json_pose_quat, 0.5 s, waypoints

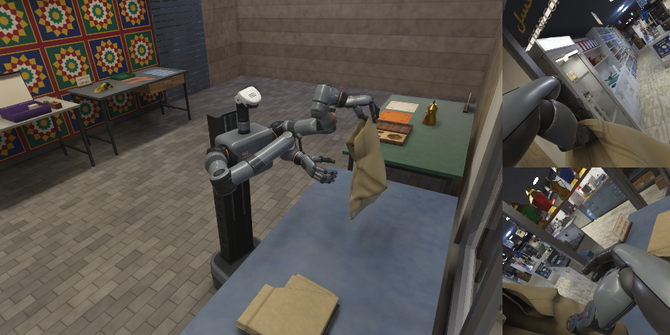R 580 40 389, 73 67 -11, 65 -74 -17, 67, tips 17 6 123, 27 89 125, 6 89 125, -16 89 121. L 659 173 584, 44 37 -82, -62 -53 -57, 0, tips 14 -36 124, 24 -50 125, 6 -51 125, -13 -48 121. Base. Camera 1268 -963 1071, -67 55 -49, 65 76 -5
{"right": {"position": [0.580, 0.040, 0.389], "rotation": [0.294, -0.717, -0.209, -0.597], "gripper": 0.067, "thumb": [0.017, 0.006, 0.123], "index": [0.027, 0.089, 0.125], "middle": [0.006, 0.089, 0.125], "ring": [-0.016, 0.089, 0.121]}, "left": {"position": [0.659, 0.173, 0.584], "rotation": [0.272, -0.865, 0.402, -0.130], "gripper": 0.000, "thumb": [0.014, -0.036, 0.124], "index": [0.024, -0.050, 0.125], "middle": [0.006, -0.051, 0.125], "ring": [-0.013, -0.048, 0.121]}, "base": [0.000, 0.000, 0.000]}

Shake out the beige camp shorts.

{"right": {"position": [0.587, 0.077, 0.388], "rotation": [0.252, -0.684, -0.085, -0.679], "gripper": 0.046, "thumb": [0.017, 0.019, 0.123], "index": [0.027, 0.077, 0.125], "middle": [0.006, 0.078, 0.125], "ring": [-0.016, 0.079, 0.121]}, "left": {"position": [0.659, 0.174, 0.584], "rotation": [0.271, -0.865, 0.402, -0.130], "thumb": [0.022, -0.073, 0.105], "index": [0.022, -0.027, 0.113], "middle": [0.006, -0.040, 0.119], "ring": [-0.012, -0.048, 0.121]}}
